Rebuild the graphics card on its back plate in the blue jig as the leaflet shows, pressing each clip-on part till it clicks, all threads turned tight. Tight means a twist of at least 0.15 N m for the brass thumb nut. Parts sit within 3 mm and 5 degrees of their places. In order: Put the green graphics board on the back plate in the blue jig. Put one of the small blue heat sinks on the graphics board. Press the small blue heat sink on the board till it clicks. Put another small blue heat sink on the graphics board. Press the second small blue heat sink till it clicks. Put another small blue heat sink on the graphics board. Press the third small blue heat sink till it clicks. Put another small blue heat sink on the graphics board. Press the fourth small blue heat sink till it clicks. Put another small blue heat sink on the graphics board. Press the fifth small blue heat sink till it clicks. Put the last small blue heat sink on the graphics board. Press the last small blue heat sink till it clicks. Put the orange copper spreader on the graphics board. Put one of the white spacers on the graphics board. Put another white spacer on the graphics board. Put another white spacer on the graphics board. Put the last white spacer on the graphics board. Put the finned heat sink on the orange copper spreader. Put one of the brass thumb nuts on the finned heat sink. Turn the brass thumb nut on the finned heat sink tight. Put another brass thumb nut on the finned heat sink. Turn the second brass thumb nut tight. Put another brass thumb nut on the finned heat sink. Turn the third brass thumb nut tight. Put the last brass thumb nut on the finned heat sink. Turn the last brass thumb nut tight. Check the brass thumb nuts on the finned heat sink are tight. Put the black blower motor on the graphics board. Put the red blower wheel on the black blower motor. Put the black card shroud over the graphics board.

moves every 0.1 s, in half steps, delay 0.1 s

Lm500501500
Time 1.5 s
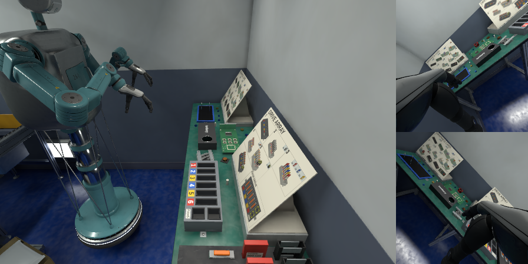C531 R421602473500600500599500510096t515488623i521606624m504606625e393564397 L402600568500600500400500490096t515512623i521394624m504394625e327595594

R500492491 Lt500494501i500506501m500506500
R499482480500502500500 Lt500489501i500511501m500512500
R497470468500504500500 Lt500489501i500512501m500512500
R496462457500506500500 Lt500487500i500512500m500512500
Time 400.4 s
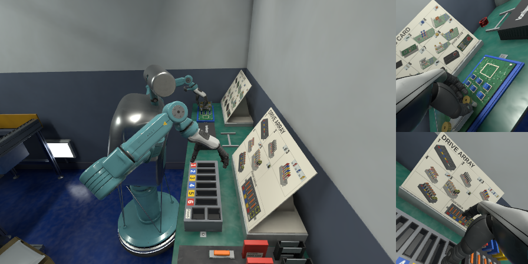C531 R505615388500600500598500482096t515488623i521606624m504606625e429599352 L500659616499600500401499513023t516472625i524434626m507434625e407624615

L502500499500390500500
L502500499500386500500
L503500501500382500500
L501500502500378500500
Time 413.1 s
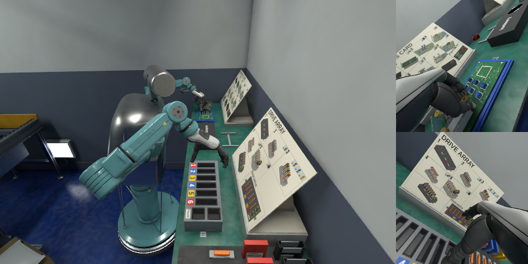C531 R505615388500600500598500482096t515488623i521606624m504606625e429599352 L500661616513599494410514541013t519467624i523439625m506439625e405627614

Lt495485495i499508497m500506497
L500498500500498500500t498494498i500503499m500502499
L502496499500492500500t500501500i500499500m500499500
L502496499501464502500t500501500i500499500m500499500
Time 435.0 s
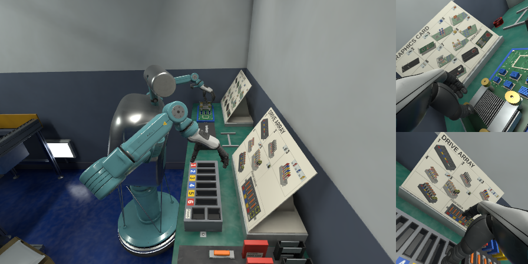C531 R505615388500600500598500482096t515488623i521606624m504606625e429599352 L516656631513599499402513515028t516475624i523432625m507433625e418618617

L500500464499442498500
L500500464498442501500
L500500466498442501500
L500500466500442500500
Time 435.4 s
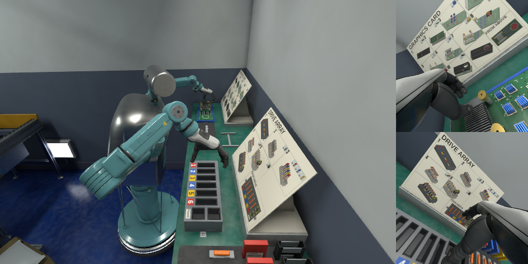C531 R505615388500600500598500482096t515488623i521606624m504606625e429599352 L516656624513599503403513479027t516475624i523432625m507433625e415619617

L501500468500440500500
L500502470499446498500
L501506477501456497500
L501516484500470500500
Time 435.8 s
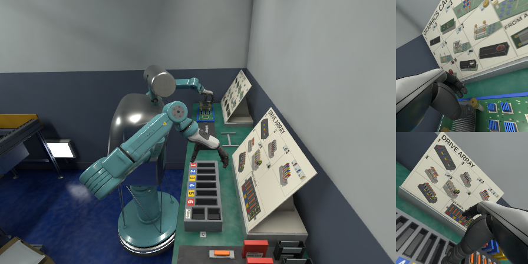C531 R505615388500600500598500482096t515488623i521606624m504606625e429599352 L516656617511599508422514440027t516475624i523432625m507433625e421617617

L500526491
L499526498500496500500
hold
L500504500
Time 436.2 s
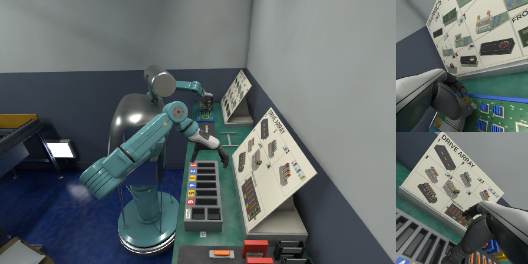C531 R505615388500600500598500482096t515488623i521606624m504606625e429599352 L516660616510599509428514432027t516475624i523432625m507433625e423617617

hold
hold
L500500500499500503500t499498500i500502500m500502500
Lt499492500i501507500m500507500
L500500500500502500500t500496500i501504500m500502500
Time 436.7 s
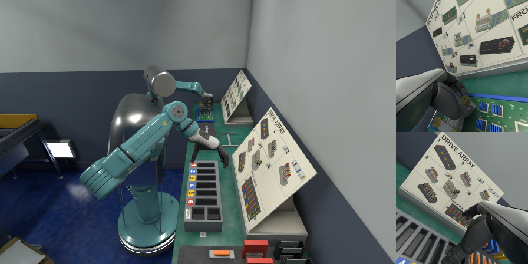C531 R505615388500600500598500482096t515488623i521606624m504606625e429599352 L516661616510599509428514432027t516474624i523432625m507433625e423617617

L500502500500504500500t500494498i500501499m500501499
L500502500500506500500t501495498
L500500500500512500500t501492499i499502500m500503500
L501500502500532500500t500493499
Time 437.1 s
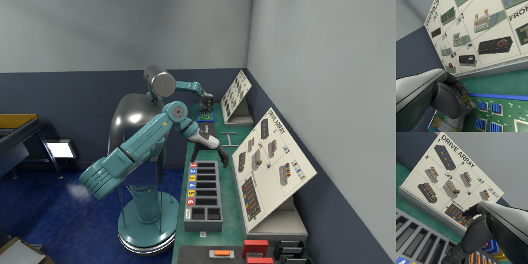C531 R505615388500600500598500482096t515488623i521606624m504606625e429599352 L516661615510599509426513434020t515470624i524436624m507436624e423617617

L499502503500552500500
L499502503500564500500
L499502503500568500500m500502499
L499502503500568500500t499493498i500503499m500503499
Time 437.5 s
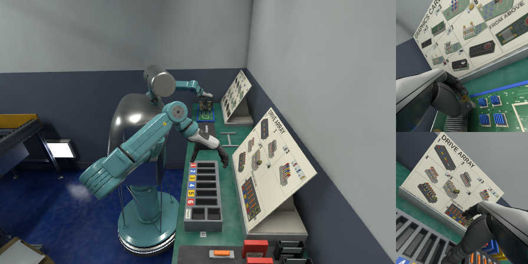C531 R505615388500600500598500482096t515488623i521606624m504606625e429599352 L516661616512599505407513466016t516468624i523437625m506438625e415619617

L499502503499562498500t499492498i500504499
L501500502499540498500t498491497m500503499
Lt498490497i499505498
Lt497489497m500505498
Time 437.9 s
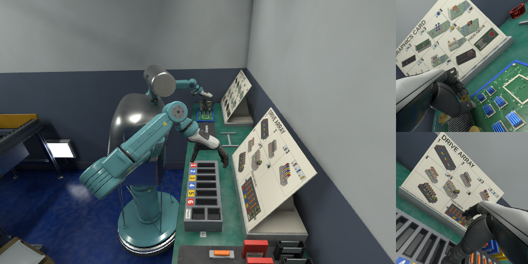C531 R505615388500600500598500482096t515488623i521606624m504606625e429599352 L516661616513599500401513501015t518468624i524438625m506438625e414619617

Lt497488497
Lt497487496i499505499m500506498
Lt498494498i500503499m500503499
L502498499500498500500t500501500i500501500m499500500
L502498499500480500500i500499500m500499500
L501498497501452502500t500501500i500498500m500498500
